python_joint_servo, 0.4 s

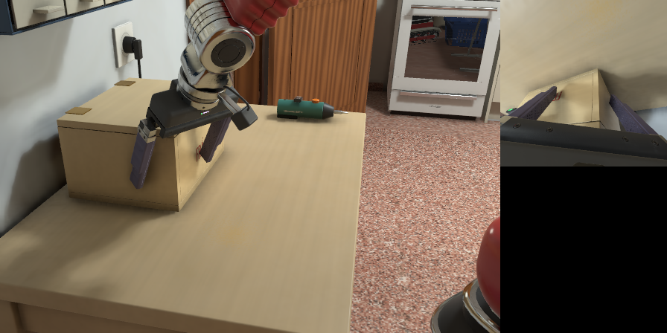R joints -48 37 98 -43 28 72, 549 450 62, 50 7 -87, -18 98 -3, 128. Camera -163 745 421, 77 -48 -43, -53 -85 0
arm.servo_j([-0.832, 0.642, 1.711, -0.751, 0.491, 1.264])
arm.gripper.move(0.128)

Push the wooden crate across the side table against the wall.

arm.servo_j([-0.778, 0.715, 1.579, -0.677, 0.507, 1.135])
